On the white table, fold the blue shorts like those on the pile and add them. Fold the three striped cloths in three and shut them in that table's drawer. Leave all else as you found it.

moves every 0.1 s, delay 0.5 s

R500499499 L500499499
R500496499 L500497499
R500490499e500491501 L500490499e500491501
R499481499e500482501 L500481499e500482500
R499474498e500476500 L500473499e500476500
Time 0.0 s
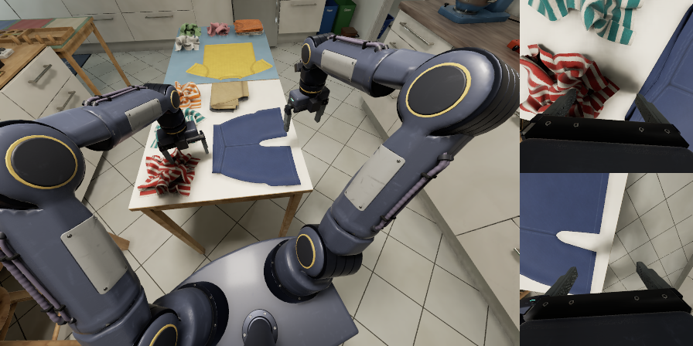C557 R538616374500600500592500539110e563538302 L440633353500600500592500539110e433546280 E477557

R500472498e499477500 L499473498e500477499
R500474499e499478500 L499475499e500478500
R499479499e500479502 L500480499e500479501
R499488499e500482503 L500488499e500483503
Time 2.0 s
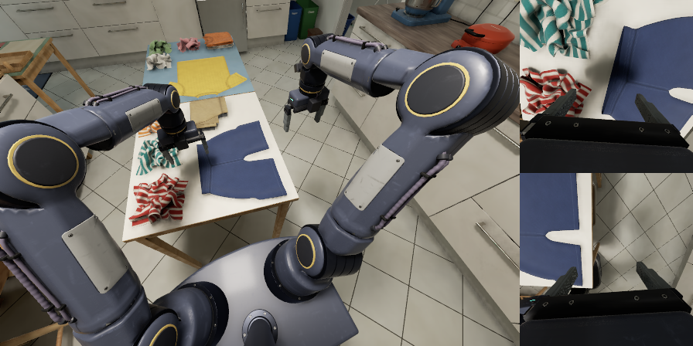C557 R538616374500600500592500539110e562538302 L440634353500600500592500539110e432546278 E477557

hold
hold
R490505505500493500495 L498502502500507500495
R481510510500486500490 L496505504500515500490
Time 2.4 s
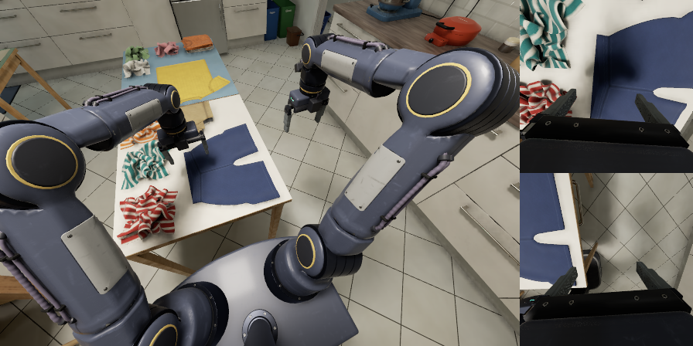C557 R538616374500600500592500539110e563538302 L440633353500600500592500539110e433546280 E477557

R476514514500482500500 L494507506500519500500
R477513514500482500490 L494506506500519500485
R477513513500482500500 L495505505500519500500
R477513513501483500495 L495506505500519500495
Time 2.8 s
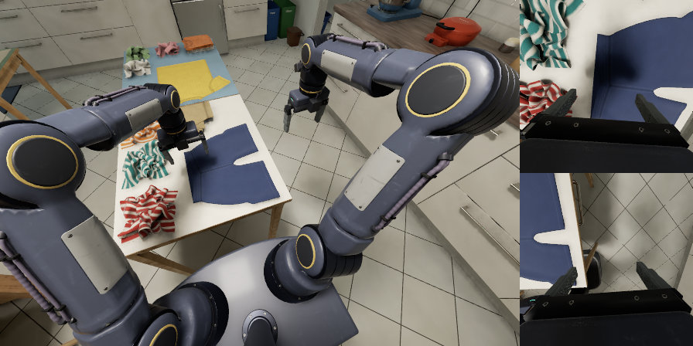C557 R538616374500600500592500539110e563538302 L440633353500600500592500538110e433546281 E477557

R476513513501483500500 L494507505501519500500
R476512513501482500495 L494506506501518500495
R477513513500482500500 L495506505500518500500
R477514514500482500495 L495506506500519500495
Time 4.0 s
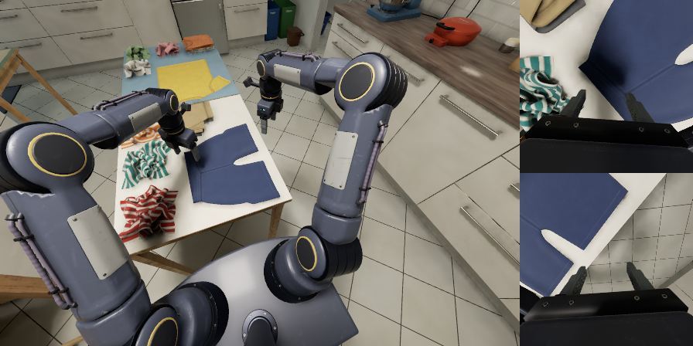C557 R509633392500600500540500592075e551551328 L434642361500600500592500460075e426554288 E477557

R477513513500483500500 L495506505500519500500
R477513514500482500495 L495507506500519500495
R477514514501482501500 L495507506500519500500
R477513513501482501495 L495506506500518500495
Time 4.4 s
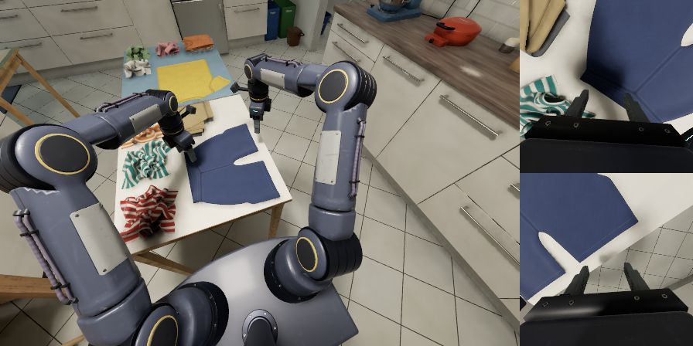C557 R499639398500600499515501599065e544559336 L432645364500600500578500437065e423558291 E477557

R477513513500483500500 L495506505500518499500
R478512512500484500500 L495506505501517500500
R486508507501490500500 L496503503501511500500
R495502502501496500500
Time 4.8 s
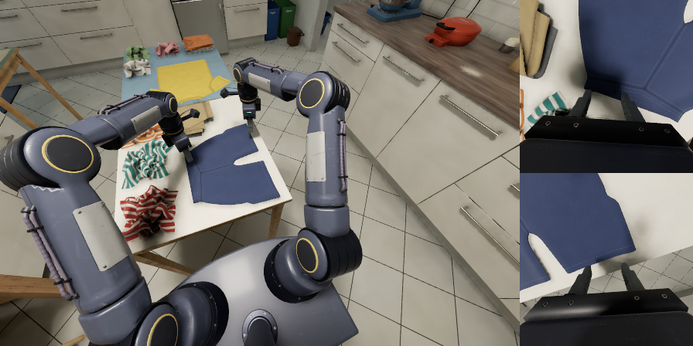C557 R490645404500600499490501599055e537567342 L430648367500600500558500418055e421561293 E477557

hold
L501500499500500500500
L500500499
hold
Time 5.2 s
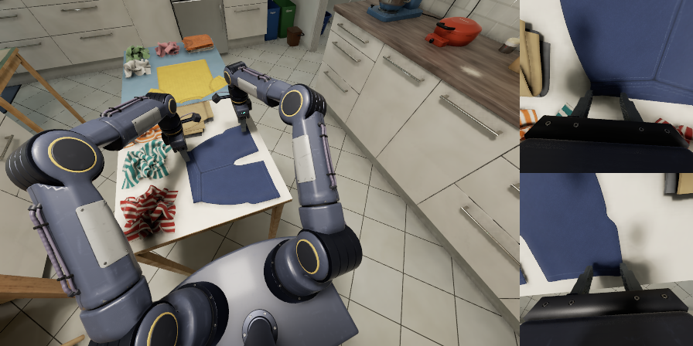C557 R481650409500600499467501594050e528577347 L428651369500600500536500407050e419565295 E477557

L500498498
R501498498
hold
hold
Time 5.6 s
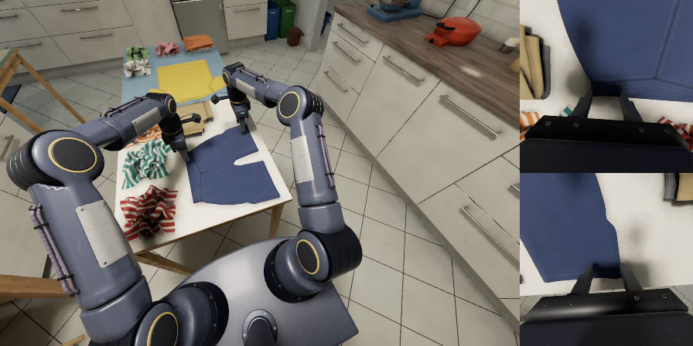C557 R481651410500600500465500594050e527579348 L428651370500600500534500406050e419566296 E477557

hold
R500500499 L501500498
R501501498 L503502498
R502503498 L504502499
R503503498 L505503499
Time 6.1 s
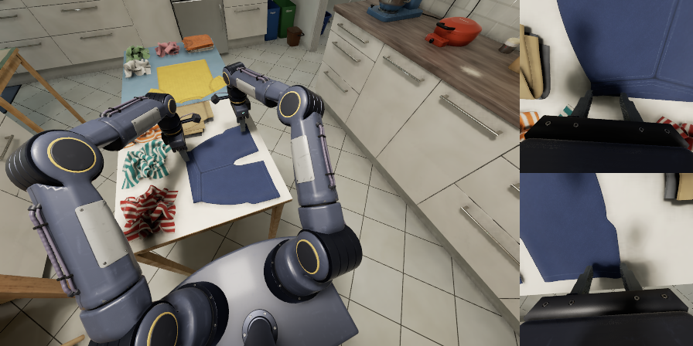C557 R481650410500600500466500594050e527578347 L428651369500600500535500406050e419565296 E477557

R502503498 L505503499
R502503497 L505504498
R502503497 L504503498
R502503498 L504504499
R501504498 L503504499
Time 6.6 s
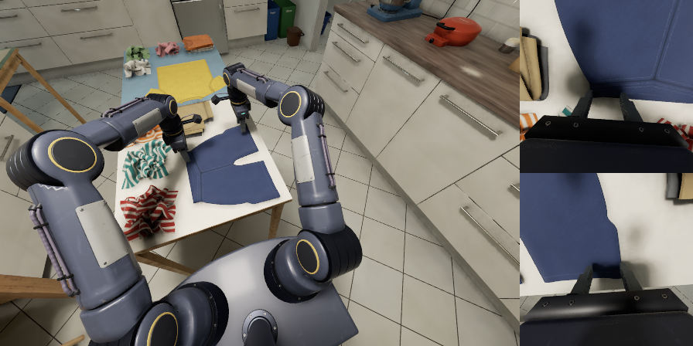C557 R481651409500600500466500594050e528578347 L429651369500600500535500406050e419565296 E477557

R501505499 L501505499
R500505499 L500505499
R500505499 L500505499
R500505498 L500504499
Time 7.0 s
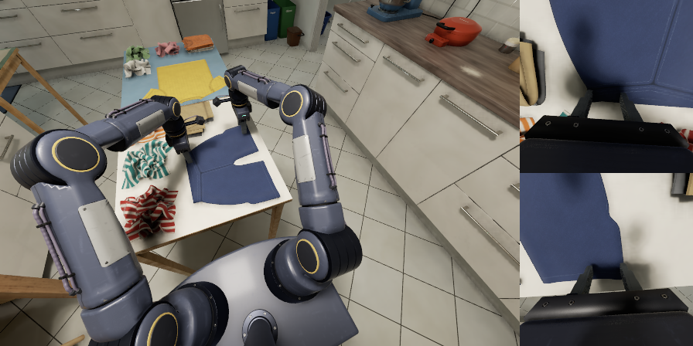C557 R482653409500600500466500594050e529578347 L431653369500600500535500406050e420566296 E477557

R501505499 L500505499
R500499499 L500499499
hold
hold
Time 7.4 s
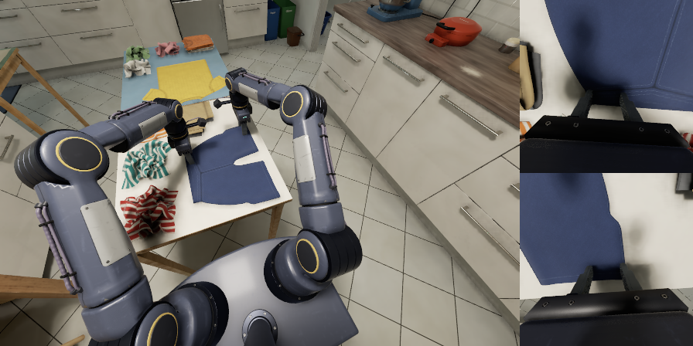C557 R482655409500600500466500594050e529578348 L432655369500600500535500406050e420567297 E477557

hold
hold
hold
hold
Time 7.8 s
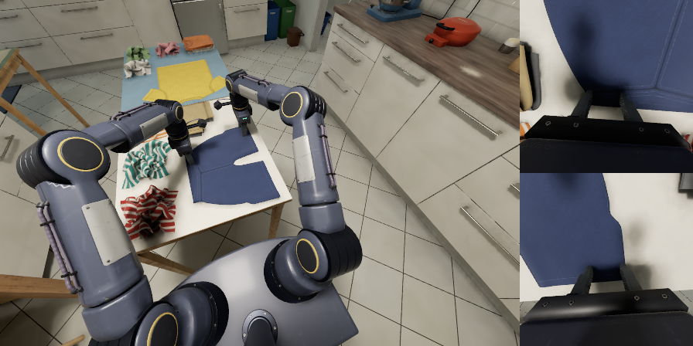C557 R482656409500600500466500594050e529579348 L431656369500600500535500406050e420567298 E477557

R501500499 L500501499
R501501499
R500502499 L500502499
R500502499
L500502499
R500503499500500500494 L500502499500500500494
R501503498 L501503498
R501503496500500500490 L501503497500500500490
R502502495500500500490 L502502495500500500490
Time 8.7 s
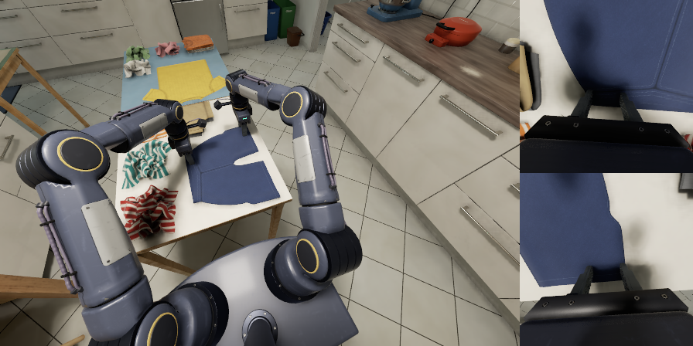C557 R482656409500600500466500594050e529579348 L432656369500600500535500406050e420567297 E477557

R502502495500500500490 L502502495500500500490
R502503496500500500493 L502503495
R502503496500500500490 L501502495499500500490
R502502495 L502502494
R502502495500499500494 L501503495500500500495
R502502495 L501502494
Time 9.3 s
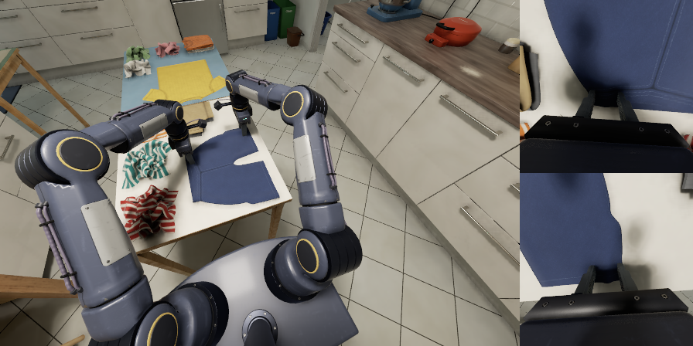C557 R482656408500600500466500594039e529578348 L432656369500600501535500406040e420566297 E477557

R502502495500500500494 L501502494500500500494
R502502495 L501503494
R502502495500500499493 L501503494499500500493
R503502495500500499493 L501502494499500500493
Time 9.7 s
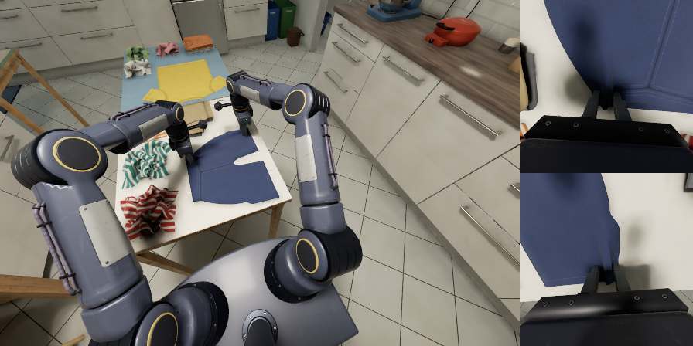C557 R483656407500600500466500594026e530577348 L432656367500600500534500406025e420566297 E477557

R502503496500500500495 L501503494499500500495
R502502496500500500495 L501503495499500500495
L500502496
hold
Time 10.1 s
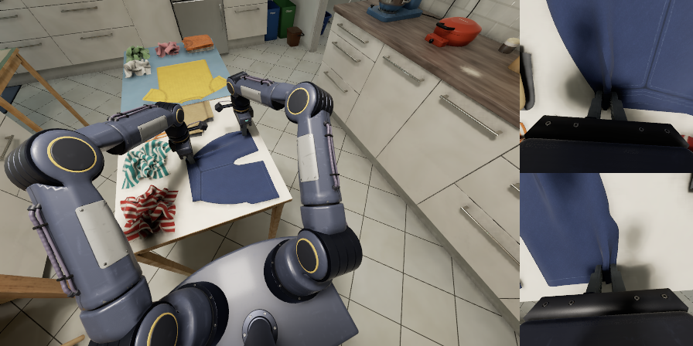C557 R483656405499600500465500594014e532576347 L433656366500600501534501406014e419564295 E477557

R501503499
R501503499500500499490 L500503497
hold
hold
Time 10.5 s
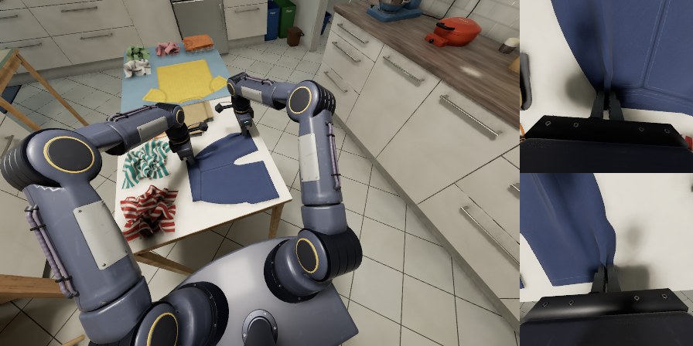C557 R484656404499600500466500594004e533574346 L434656365500600501534500406008e419564295 E477557

R502495498501500500500 L499499497501500501500
R502487497 L500495496502500502500
R503480496502500501500 L500492495503500502500
R502478494503500501500 L500490495503499501500
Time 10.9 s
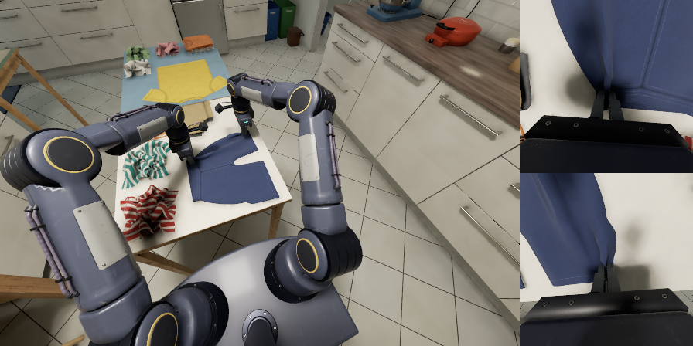C557 R484656404500600500466500594003e532574346 L434656365500600501534500406008e419564295 E477557

R503478493503500501500 L501490495503500501500
R503478492503500501500 L501490494503500502500
R504480491 L501490494503500502500
R504479489502500500500 L501490494503500501500
